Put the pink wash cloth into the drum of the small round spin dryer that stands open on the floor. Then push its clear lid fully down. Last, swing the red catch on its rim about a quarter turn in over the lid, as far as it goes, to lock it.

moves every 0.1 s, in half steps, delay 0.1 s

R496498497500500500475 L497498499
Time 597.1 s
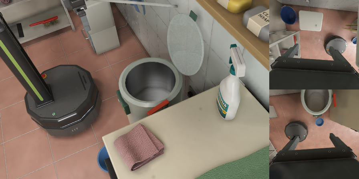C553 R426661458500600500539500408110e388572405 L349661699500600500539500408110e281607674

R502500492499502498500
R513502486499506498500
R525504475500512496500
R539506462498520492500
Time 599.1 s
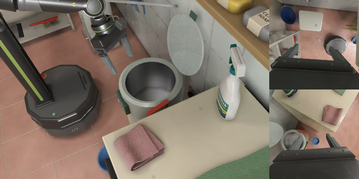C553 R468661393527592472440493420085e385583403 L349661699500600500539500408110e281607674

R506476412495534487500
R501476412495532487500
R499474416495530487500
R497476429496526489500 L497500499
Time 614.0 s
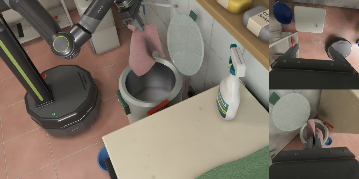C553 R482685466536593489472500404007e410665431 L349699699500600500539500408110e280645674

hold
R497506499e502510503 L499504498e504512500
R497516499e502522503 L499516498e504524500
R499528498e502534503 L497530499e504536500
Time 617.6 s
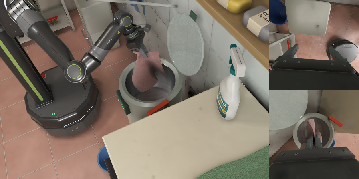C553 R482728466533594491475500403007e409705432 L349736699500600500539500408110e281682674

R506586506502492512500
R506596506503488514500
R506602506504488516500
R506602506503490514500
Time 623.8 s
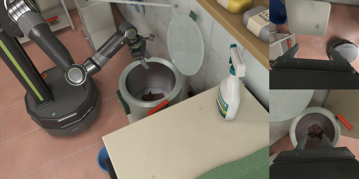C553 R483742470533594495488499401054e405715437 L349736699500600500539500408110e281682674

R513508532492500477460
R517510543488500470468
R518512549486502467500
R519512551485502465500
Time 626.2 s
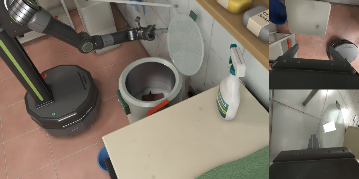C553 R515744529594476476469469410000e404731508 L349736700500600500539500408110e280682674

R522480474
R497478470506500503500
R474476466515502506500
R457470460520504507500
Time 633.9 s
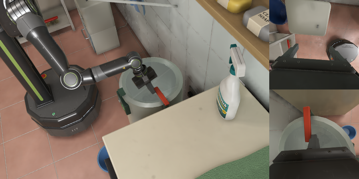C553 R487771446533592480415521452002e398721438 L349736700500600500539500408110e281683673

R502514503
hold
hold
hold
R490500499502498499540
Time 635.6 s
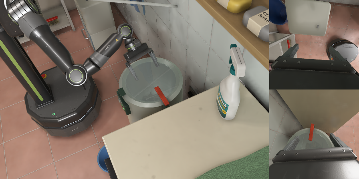C553 R482737449538575446418500443110e403721442 L349736700500600500539500408110e281682674

hold
R497500499
hold
hold
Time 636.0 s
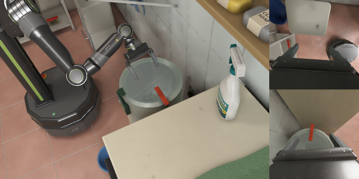C553 R482737449538575446418500443110e403721442 L349736700500600500539500408110e281682674

hold
hold
hold
hold
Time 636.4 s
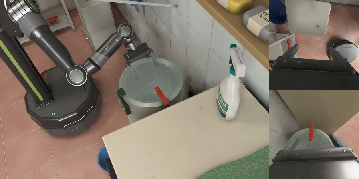C553 R482737449538575446418500443110e403721442 L349736700500600500539500408110e281682674

done
